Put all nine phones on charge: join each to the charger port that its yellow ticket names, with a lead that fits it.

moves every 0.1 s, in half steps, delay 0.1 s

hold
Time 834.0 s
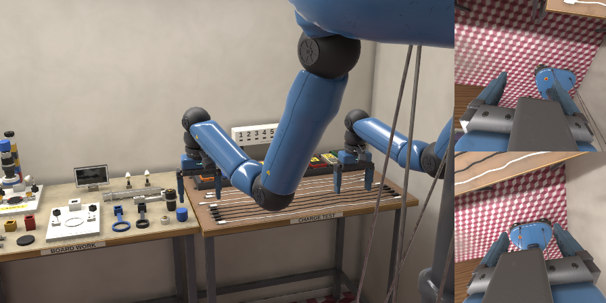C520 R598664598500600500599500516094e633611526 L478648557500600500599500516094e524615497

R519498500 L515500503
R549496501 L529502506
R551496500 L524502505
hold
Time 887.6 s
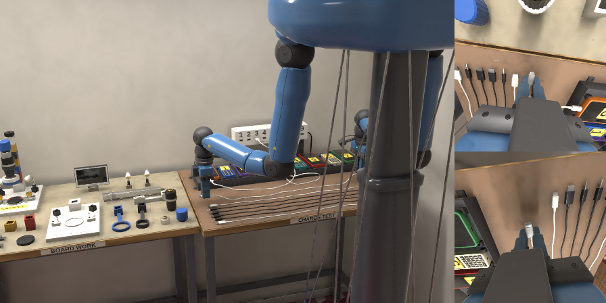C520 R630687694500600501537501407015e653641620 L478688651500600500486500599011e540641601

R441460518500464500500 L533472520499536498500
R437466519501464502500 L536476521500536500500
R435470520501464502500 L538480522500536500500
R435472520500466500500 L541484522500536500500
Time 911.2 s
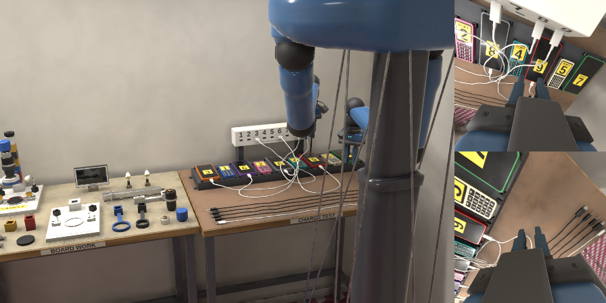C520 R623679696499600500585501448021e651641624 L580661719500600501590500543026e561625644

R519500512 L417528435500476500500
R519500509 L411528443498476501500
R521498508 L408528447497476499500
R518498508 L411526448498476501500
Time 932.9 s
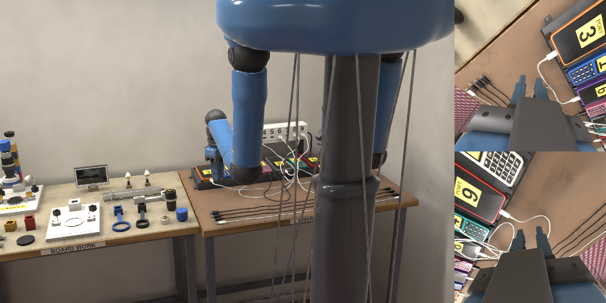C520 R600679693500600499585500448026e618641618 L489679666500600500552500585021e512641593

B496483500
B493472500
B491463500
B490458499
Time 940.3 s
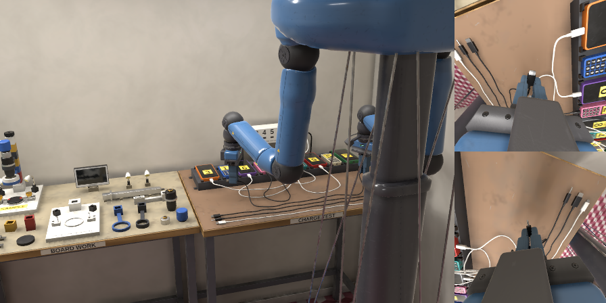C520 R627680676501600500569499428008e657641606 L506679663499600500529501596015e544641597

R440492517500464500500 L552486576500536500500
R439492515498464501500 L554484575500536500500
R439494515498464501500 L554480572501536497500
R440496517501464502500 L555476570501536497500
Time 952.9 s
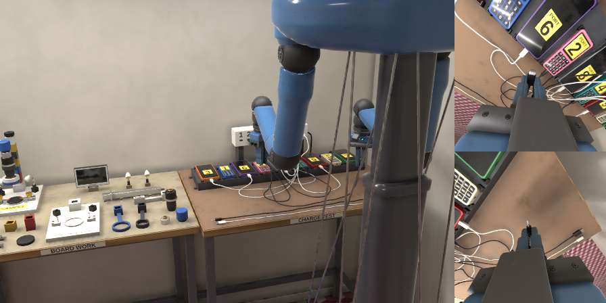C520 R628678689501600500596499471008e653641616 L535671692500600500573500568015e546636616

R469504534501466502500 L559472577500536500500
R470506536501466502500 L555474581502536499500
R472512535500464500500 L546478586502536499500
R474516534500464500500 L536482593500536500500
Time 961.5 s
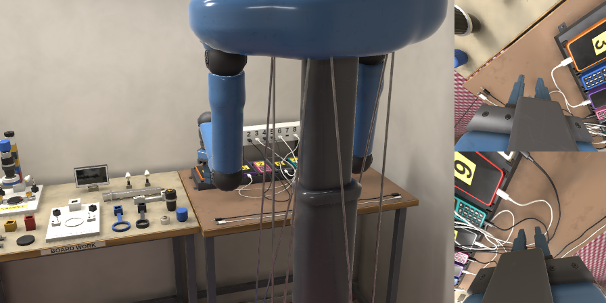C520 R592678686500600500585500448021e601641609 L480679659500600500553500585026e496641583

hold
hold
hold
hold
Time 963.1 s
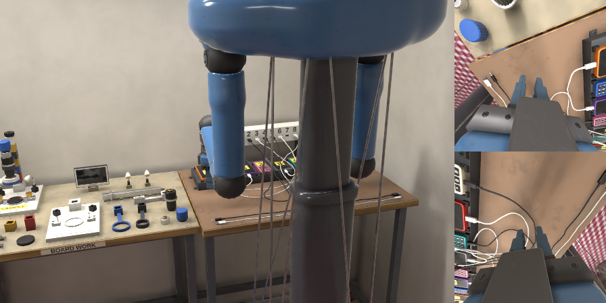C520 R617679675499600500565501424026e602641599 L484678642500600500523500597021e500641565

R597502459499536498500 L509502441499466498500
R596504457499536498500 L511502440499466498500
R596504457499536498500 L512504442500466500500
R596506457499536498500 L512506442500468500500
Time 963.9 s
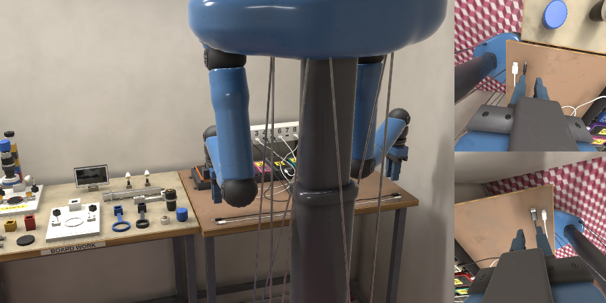C520 R655682658499600501522501402026e602641601 L489682618500600500478500597021e506634540

R508504498
hold
hold
hold
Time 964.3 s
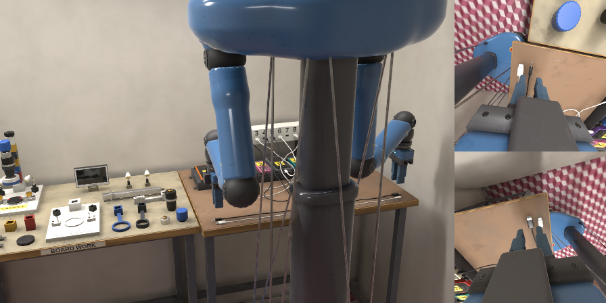C520 R657683657500600500521500402026e603641601 L489683616500600500477500597021e506633539

R488522500499498498500 L506522506
R479544501499496498500 L512544512
R484548500 L510548508
R494540501500498500500 L504540502
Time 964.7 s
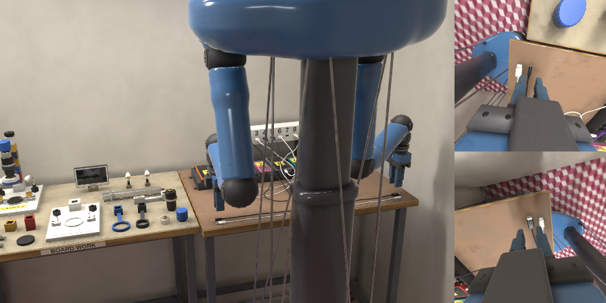C520 R654689657500600500523499403026e601641599 L490689618500600500477500597021e504634539

R500532500 L500532500
R502526499 L500526500
R500520500 L500520500
R500512500 L500514500
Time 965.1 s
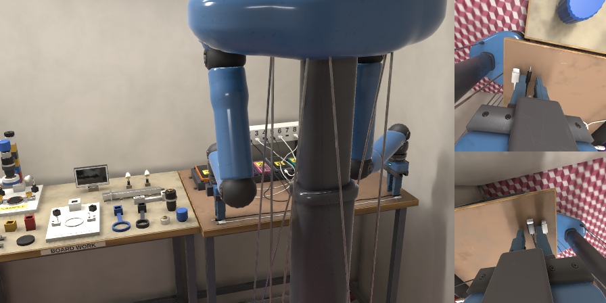C520 R654696657500600499523499403026e600641598 L490696618500600500477500597021e504634539

R500506500
hold
hold
R500500500500500500474 L500500500500500500479
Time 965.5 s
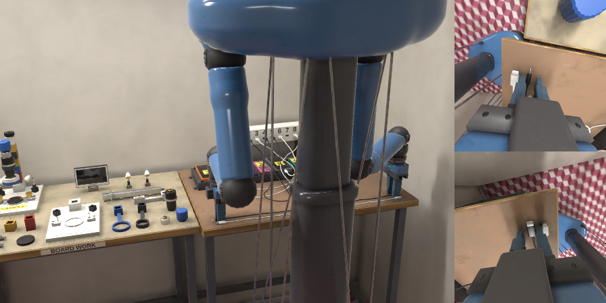C520 R654697657500600500523500403026e600641598 L490697618500600500477500597021e504634539

hold
hold
hold
hold
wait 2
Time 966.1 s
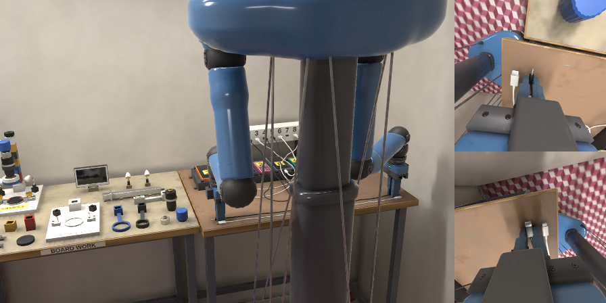C520 R654697657500600500523499403015e600641598 L490697618500600500477500597008e504634539

hold
R487472505500496500500 L503474505500504500500
R468446512500492500500 L503448512500510500500
R443442522500484500500 L505446520499520498500
R422450530500474500500 L507458528499530498500
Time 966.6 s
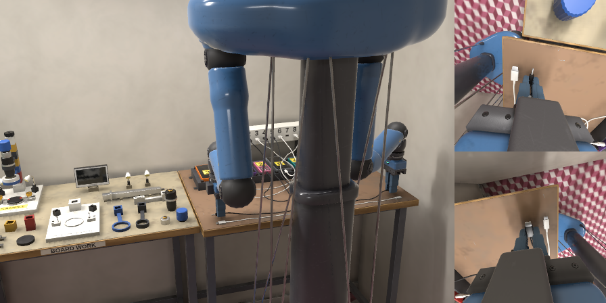C520 R649690659501600500527500404015e600641597 L491690620500600500483500599008e503635542

R408460533500470500500 L510466536498534501500
R405470535501468502500 L510470541498536501500
R403478536499468503500 L510476545500536500500
R401482537499470503500 L510480545500536500500
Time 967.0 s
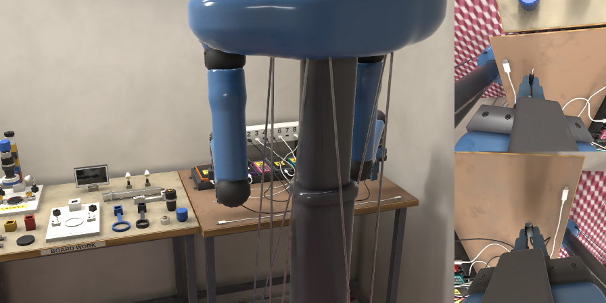C520 R630682667501600500549499413015e600641595 L493683628500600499509501600008e500638551

R402484539501470502500 L513484546500536500500
R402486539501468502500 L512486548499536498500
R401488537499468503500 L512490548499534498500
R400490538499470503500 L512492548502534499500
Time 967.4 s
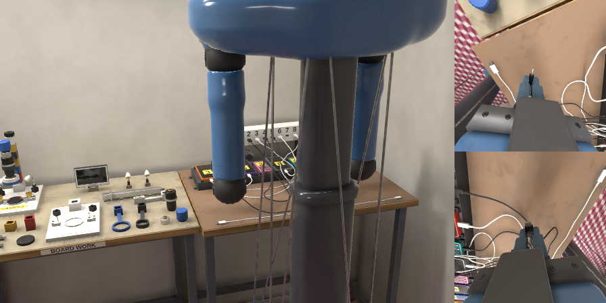C520 R608678675501600500568499426015e603641599 L496680638500600499536501593008e498641563

R400492538501470502500 L513492550502536499500
R400492538501470502500 L513494550500536500500
R400492538499468503500 L511496549500536500500
R401490540499468503500 L511498549500536500500
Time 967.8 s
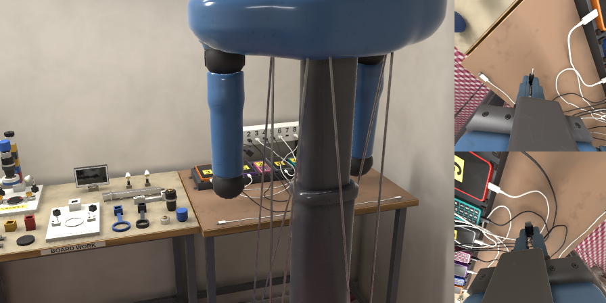C520 R586676683501600500583499444015e601641610 L499678649500600499560501580008e498641574

R401490540501470502500 L511498549500534500500
R400488538500470500500 L511500549502534499500
R401486537500468500500 L508504549502536499500
R401484537501468502500 L508508549500536500500
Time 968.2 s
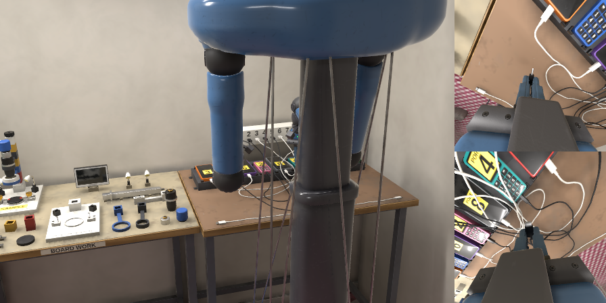C520 R565674692501600500594499465015e593638623 L501679660500600500579500561008e498641585

R401482537501470502500 L508512549500534500500
R404480538501470502500 L507514547502534499500
R407478536499470503500 L504518546502536499500
R413476533499472503500 L500524544501534502500
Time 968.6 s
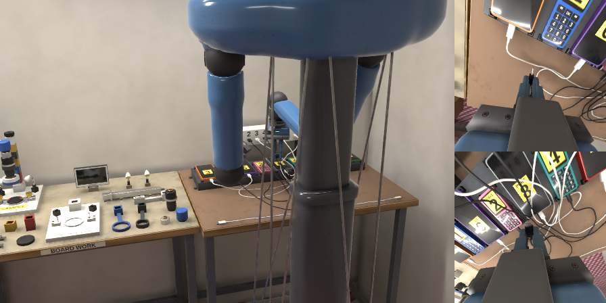C520 R544670700500600500599500487015e581632636 L503682671500600500592500538008e499640594

R429474526501478502500 L499530538501522502500
R450476518500484500500 L498532532500512500500
R473486509500490500500 L497520518
hold
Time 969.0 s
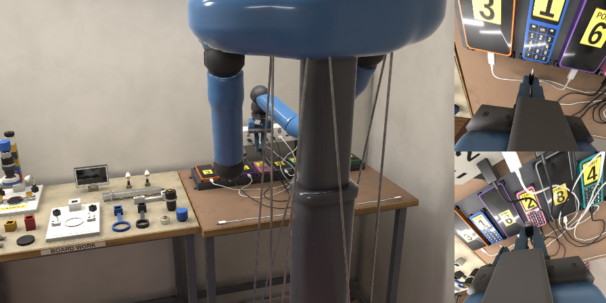C520 R530665706500600500600500503015e574626642 L502688679500600499597501523008e499638600

hold
hold
hold
hold
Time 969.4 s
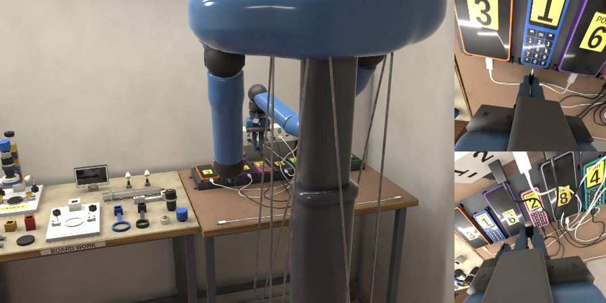C520 R529665706500600500600500504015e574626642 L502688679500600500597500524008e499638600

L499500503502500499500
L498500508
L498500513
L497500515
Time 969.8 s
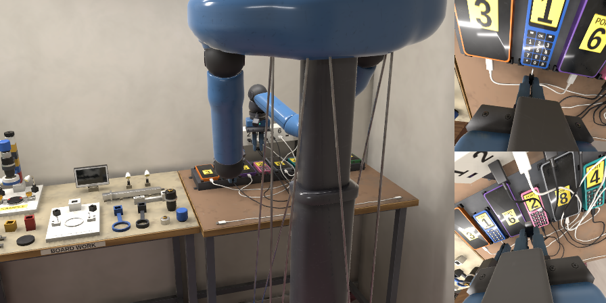C520 R529665706500600500600500504015e574626642 L502688680500600500597500524008e499638601

L497498515
L495498515
L495500519
L496500521503500501500
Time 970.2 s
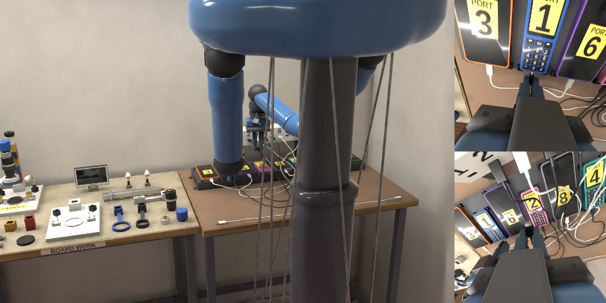C520 R529665705500600500600500504015e574626642 L501688683500600500597500524008e499637604

L495500524505500501500
L493500527
hold
L496500521
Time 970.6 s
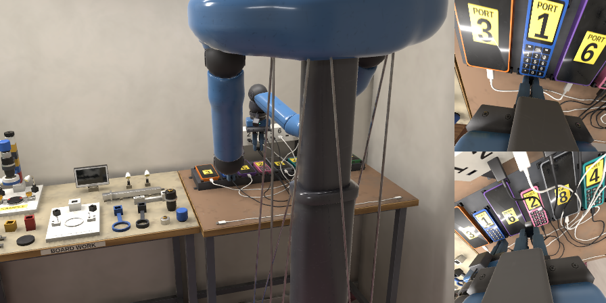C520 R529665705500600500600500504015e574626642 L501688684500600500597500523008e499636605

hold
hold
L497500511
L499500503504500500500
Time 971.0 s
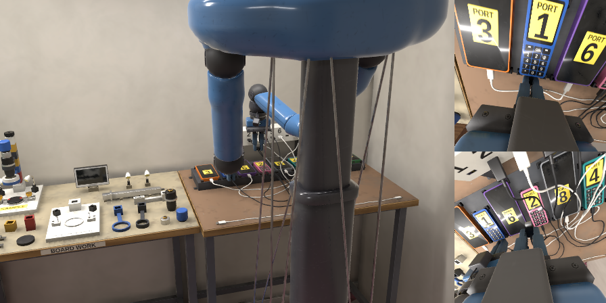C520 R529665705500600500600500504015e574626642 L501688684500600500597500523008e499637605

L501500497502500499500
L503498494500500500500
hold
hold
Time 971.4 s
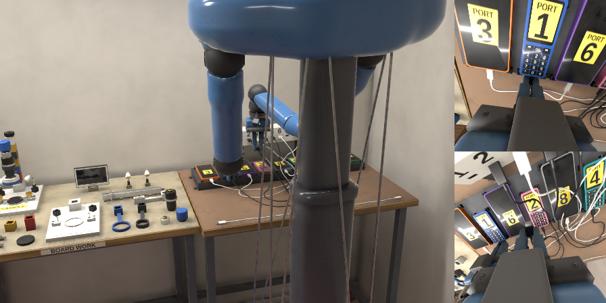C520 R529665706500600500600500503015e574626642 L501688684500600500597500523008e499637604

L502500496500500500513
hold
hold
hold
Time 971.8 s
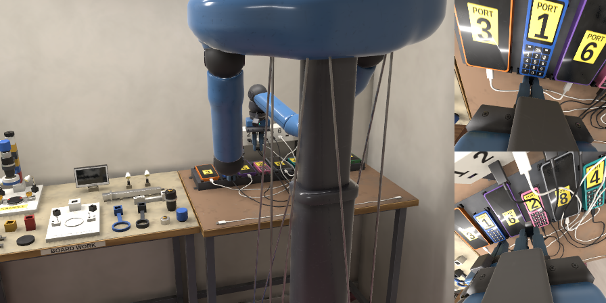C520 R529665706500600500600500504015e574626642 L501688684500600501597500523008e499637604

hold
hold
hold
hold
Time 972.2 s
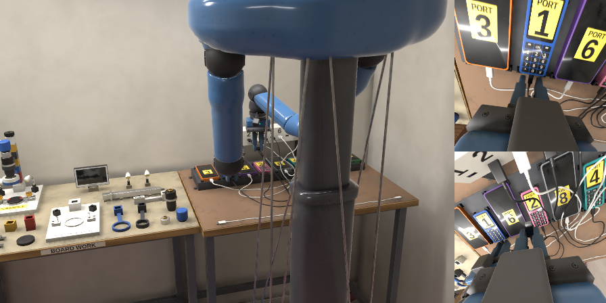C520 R529665705500600500600500504015e574626642 L502688683500600501597500523021e499637603

L499476498500498500500
L500454496500492500500
L501454495500482500500
L504468491500472500500
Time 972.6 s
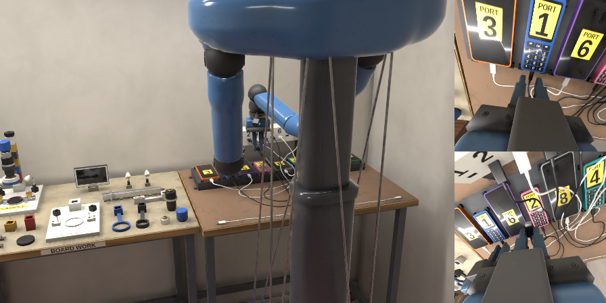C520 R529665706500600500600500504015e574626642 L501682683500600501596500528021e499637604

L505478485499468498500
L506486478499468498500
L508492474498466501500
L509496472498466501500
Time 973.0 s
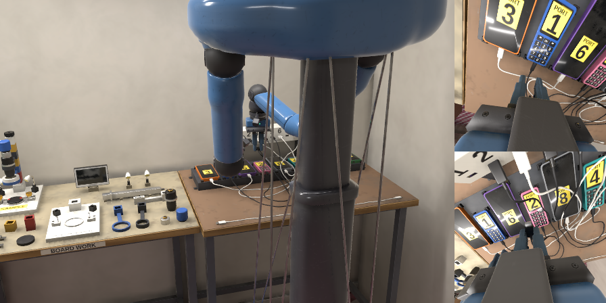C520 R529665706500600500600500504015e574626642 L502678679500600500587499550021e499638601

L509498472500468500500
R497498502500498500500 L509502472500468500500
R472492512500492500500 L509502472500466500500
R446488527500482500500 L507502473499466498500
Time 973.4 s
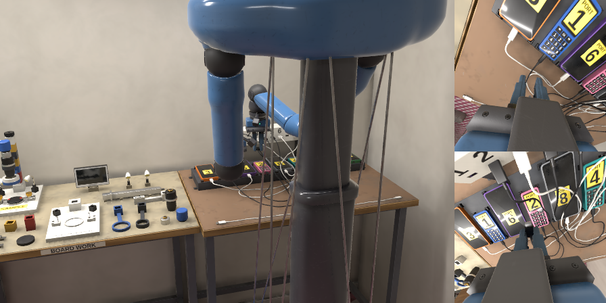C520 R529665706500600500600500505015e572625644 L504678673500600500571500570021e499639595

R442494555500476500500 L508504474499468498500
R452500577500476500500 L506506475500470500500
R468502575501484502500 L505502485500482500500
R481502558503492501500
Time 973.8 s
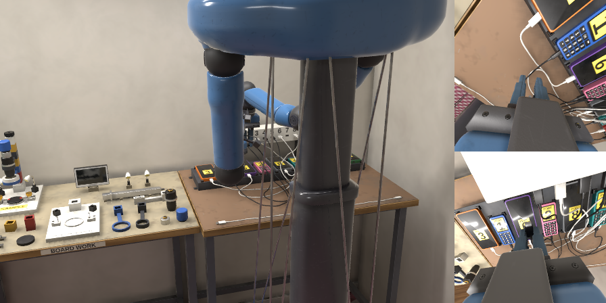C520 R517664719501600499598500521015e563611656 L506679667500600500553500585021e499640590

R493502532
R499500510 L500500500500500500500
L499500498
R500498500
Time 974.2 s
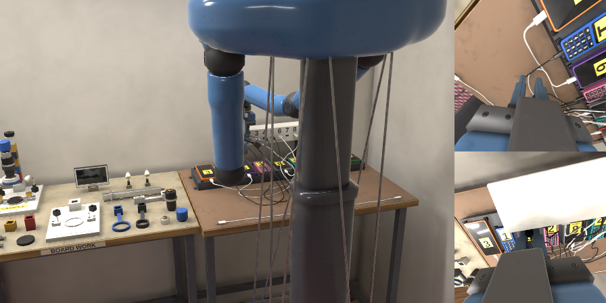C520 R516665725500600500597500523015e562607659 L506679667500600500552500585021e499640590

hold
hold
hold
R499500503
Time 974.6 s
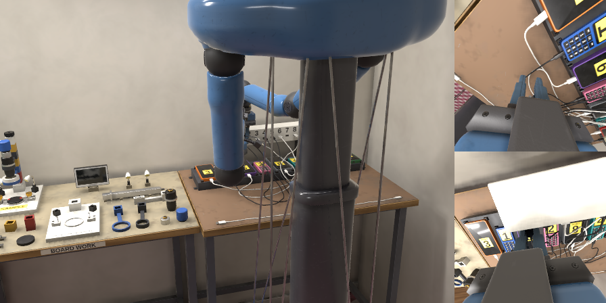C520 R515665725500600500597500523015e562607659 L506679667500600500552500585021e499640590

R497500506498500501500
R495498512
R496498516
R495500519
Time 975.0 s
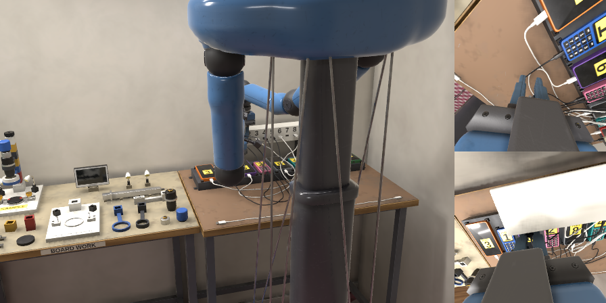C520 R515665727500600499597500523015e560603662 L506679667500600500552500585021e499640590

R495500524503500501500
R494500529505500501500
R493500535508500502500
hold
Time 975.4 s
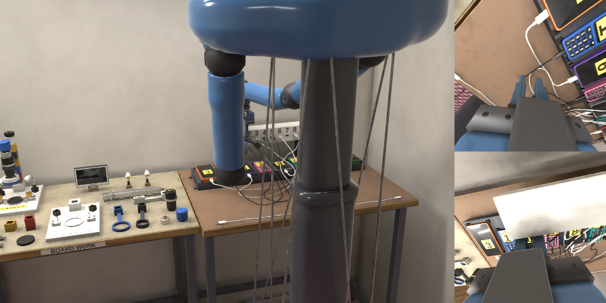C520 R514665728500600499597500524015e559598665 L506678666500600500552500585021e499640590

R495500526
hold
hold
R496500516
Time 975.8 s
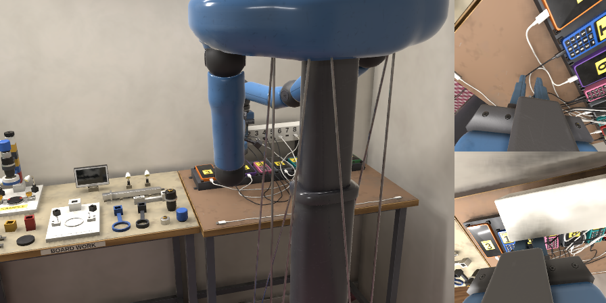C520 R514665728501600499597500524015e559598665 L506678666500600500552500585021e499640590

R500500507504500502500
R500500500
R501500497500500500500
R501500497
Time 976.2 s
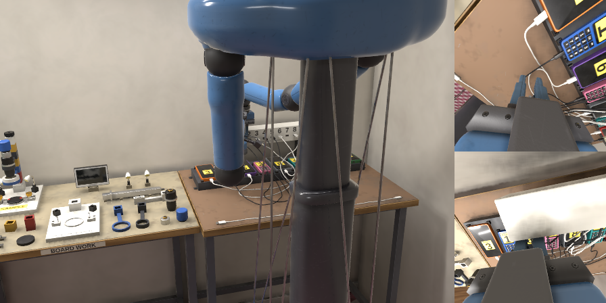C520 R514665729500600500597500524015e560602663 L506679667500600500552500585021e499640590

R501500497
hold
hold
R501500497500500500511
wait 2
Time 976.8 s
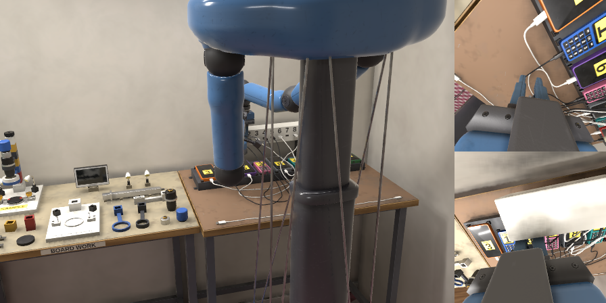C520 R514665729500600500597500524015e560602663 L506679667500600500552500585021e499640590

hold
hold
R501498497
hold
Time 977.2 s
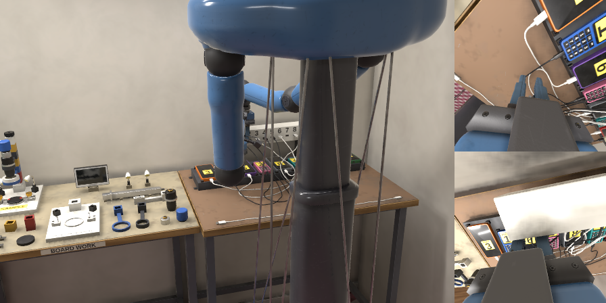C520 R515665728500600500597500524026e560603662 L506679667500600500552500585021e499640590

hold
hold
R504474486500504500500 L491500496
R508454467500508500500 L480498493
R517468434500516500500 L473498490
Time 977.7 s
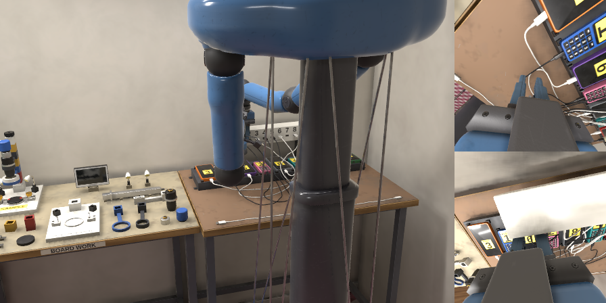C520 R515661726500600500598500522026e562607659 L505679667500600500552500585021e499640589

R528494409500524500500 L468498489
R550514408499526498500 L462500487
R570522422497526499500 L461500486
R587530442498528501500 L460500487
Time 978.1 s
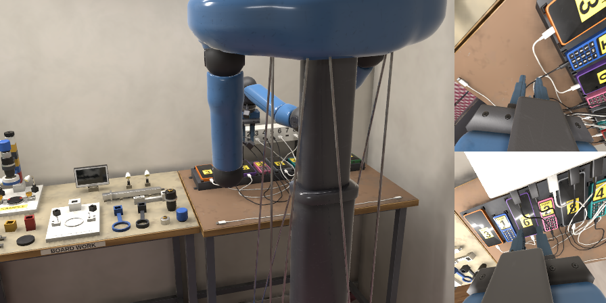C520 R523660708500600500600500505026e571624645 L497679664501600500552500585021e498641587

R598532461500528500500 L459500489
R603534474499528498500 L458500488
R602532479497526499500 L458500488
R602530477499526498500 L460500487
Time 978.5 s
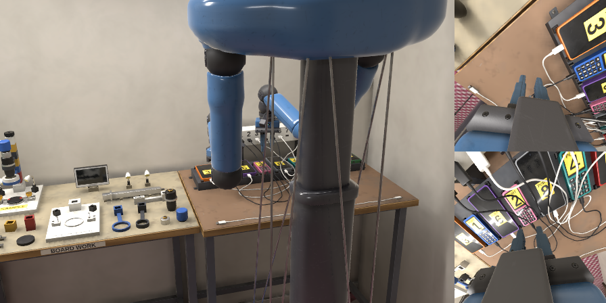C520 R544667700499600500599501484026e585634634 L488679662501600500552500585021e497641585

R602530472499526498500 L460500487501500502500
R599530467499528498500 L465500488
R597528464500528500500 L469500491
R593526461500526500500 L472498491
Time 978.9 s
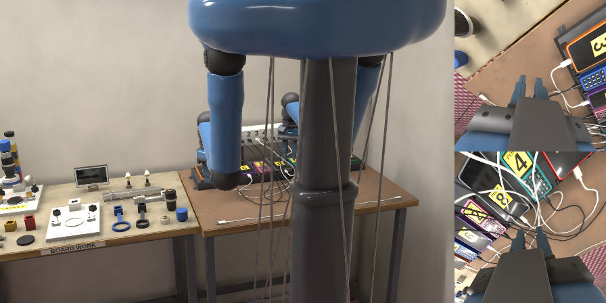C520 R566673694499600500593500464026e595639621 L480679659500600500552499585021e496641584

R585524459499524498500 L474498492
R571520463499520498500 L480500493
R553514471501514497500 L484500496
R528508484501508497500 L491500496
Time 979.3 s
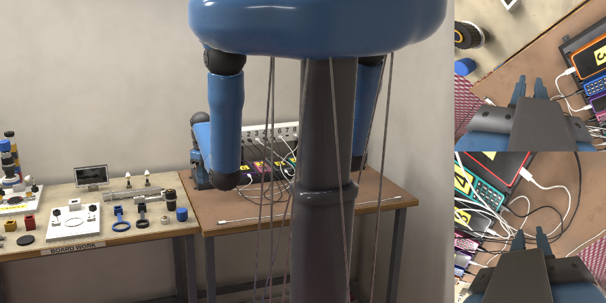C520 R583678685499600500586500449026e601641610 L475679658500600500552500585021e496641583

hold
R500500500500500500500
hold
hold
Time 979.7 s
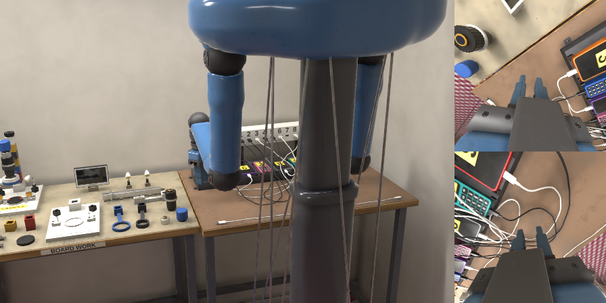C520 R585679684500600500585500447026e601641609 L474679657500600500552500585021e496641583

B500495500
B499487500
B499476501
B499467501
